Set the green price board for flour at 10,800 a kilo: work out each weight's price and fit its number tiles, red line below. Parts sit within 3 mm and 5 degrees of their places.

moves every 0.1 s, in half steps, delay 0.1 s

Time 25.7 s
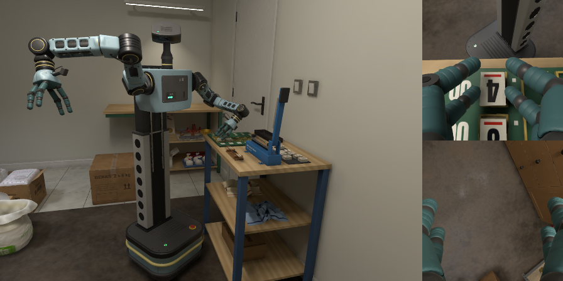C516 R358536481522591464474470408111t519434631i519566631m481566631r481434631e419482521 L517604657434572477474508596025t519521631i519480631m481479631r481522631e502553725

L495504503503500505500r500494498e512492500
L500506500506500509500e529486496
L505506497509500514500m500505499e544480492
L507506497509500514500e545482488
L504504499508500510500
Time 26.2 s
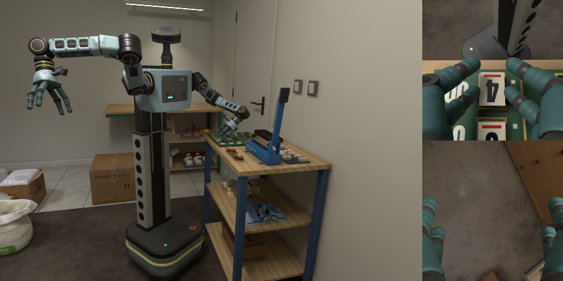C516 R358536482522591464474470408111t519434631i519566631m481566631r481434631e419482521 L517605657430569480474502597025t519521631i519480631m481478631r481521631e506551725

hold
Lm500506499
hold
hold
hold
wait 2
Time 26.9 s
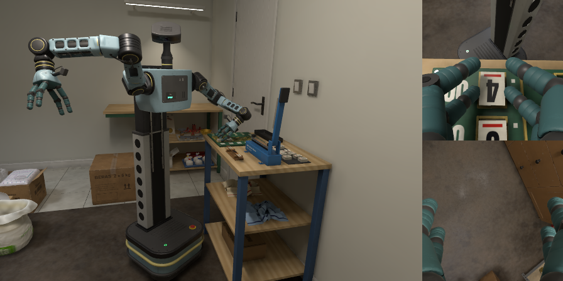C516 R358536481522591464474470408111t519434631i519566631m481566631r481434631e419482521 L518605656428567482474499597025t519521631i519480631m481479631r481521631e510549723

L498502502r500494499
Lm500506499
hold
hold
Lt500510500i500489500m500495499r500506500
Lm500493499r500508500
Lm500492499r500509499
Lm500493500r500507500
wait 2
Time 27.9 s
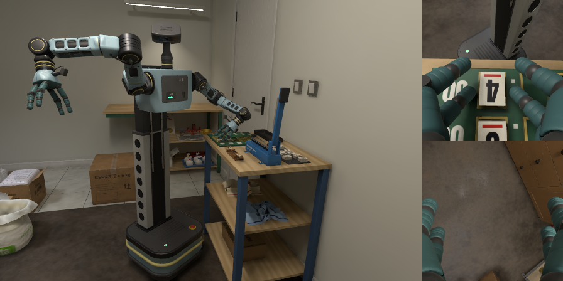C516 R358536481522591464474470408111t519434631i519566631m481566631r481434631e419482521 L517605657428567482474499597045t519531631i519469631m481471631r481529631e510549723

L500498500
L500494502
L500486502
L502472502500498500500
L516462501500488500500
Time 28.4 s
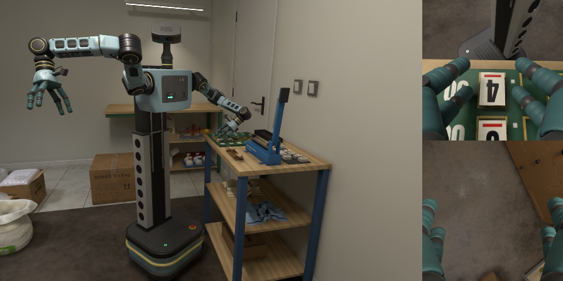C516 R358536481522591464474470408111t519434631i519566631m481566631r481434631e419482521 L518604656428567482474499597046t519531631i519469631m481469631r481531631e510549724

L538456503500472502500
L565462502498454502500
L585470502498440502500
L598478499498432500500
L601484495500428500500
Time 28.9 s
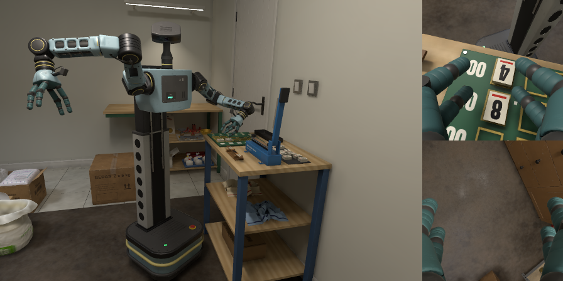C516 R358536482523591464474470408111t519434631i519566631m481566631r481434631e419482521 L530596656436566462448499585046t519531631i519469631m481469631r481531631e507549725

L600490491500426500500e486512499
L598494486500426500500
L597496484500426500500
L596496480498424500500
L594498475498424498500
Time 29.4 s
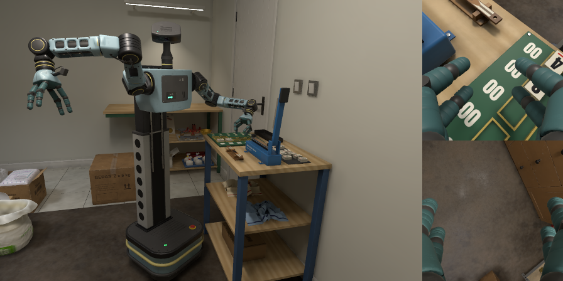C516 R358536482522591464474470408111t519434631i519566631m481566631r481434631e419482521 L552594653465566434411499546046t519531631i519469631m481469631r481531631e504552724

L593498471498424498500
L590500468498426498500
L588500464498424498500e497510495
L585498459498424498500
L584500457500424498500
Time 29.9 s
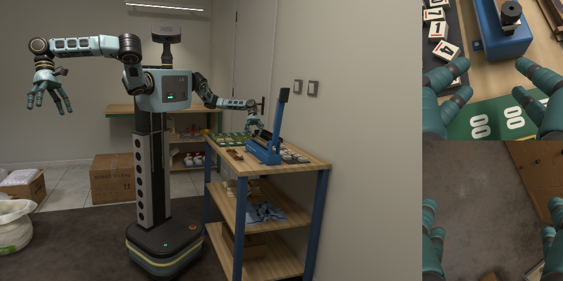C516 R358536482522591464474470408111t519434631i519566631m481566631r481434631e419482521 L573594646505566425400499492046t519531631i519469631m481469631r481531631e502556723

L582498453500424498500
L579500448498426498500
L576500443499426496500e537518464
L575500441499426496500e536546440
L573500437499426496500
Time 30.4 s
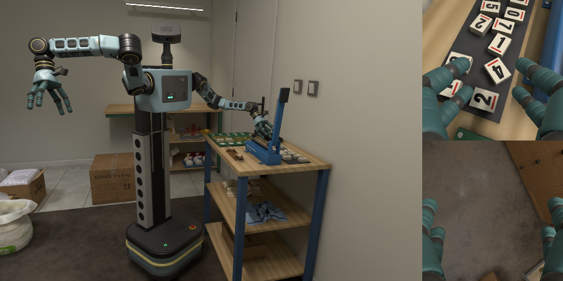C516 R358536482522591464474470408111t519434631i519566631m481566631r481434631e419482521 L592595635544566439420499441046t519531631i519469631m481469631r481531631e509557720

L572502432499424496500
L569504426499424496500
L568508422499424496500
L562512420501428496500
L553520425501434496500
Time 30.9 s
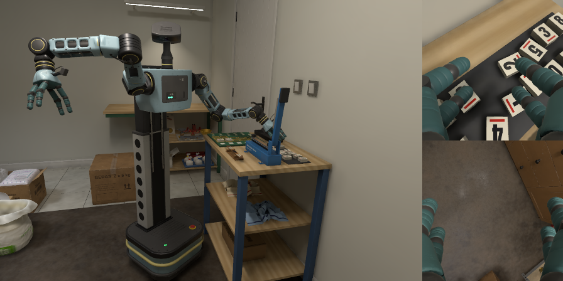C516 R358536481522591464474470408111t519434631i519566631m481566631r481434631e419482521 L609597622570566472463499407046t519531631i519469631m481469631r481531631e515573694

L541524437501448496500
L525530454501464496500
L514526472501480496500
hold
hold
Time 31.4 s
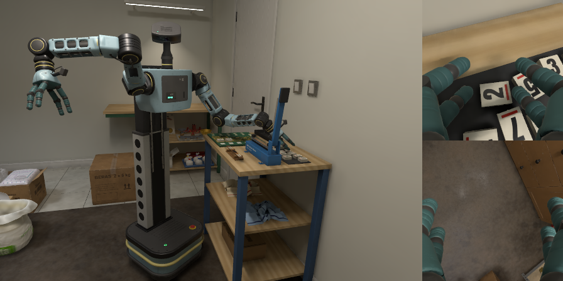C516 R358536481522591464474470408111t519434631i519566631m481566631r481434631e419482521 L616603611576565495494500400046t519531631i519469631m481469631r481531631e519576667

L500500500500500500500
hold
hold
L500506502
L500514502
